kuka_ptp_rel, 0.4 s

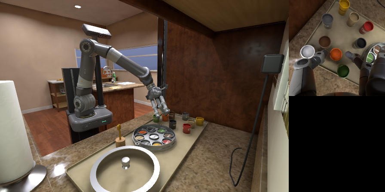R joints -28 9 18 114 -33 33 103, 505 386 69, 46 25 -85, 64 -76 12, 54, tips 0 -40 176, 30 125 157, 0 37 178, -30 125 157. Torso joints 635. Camera 1065 -210 371, -77 59 -24, 61 79 -1

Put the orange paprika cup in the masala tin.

PTP_REL {A1 -0.82, A2 1.20, A3 -0.78, A4 1.11, A5 -1.69, A6 -2.34, A7 3.01}
GRIP(45.4)
SET_thumb({thumb_x 0.0, thumb_y 5.9, thumb_z -0.1})
SET_index({index_x 0.0, index_y -0.7, index_z 1.0})
SET_middle({middle_x 0.0, middle_y -5.7, middle_z -0.4})
SET_ring({ring_x 0.0, ring_y -0.7, ring_z 1.0})
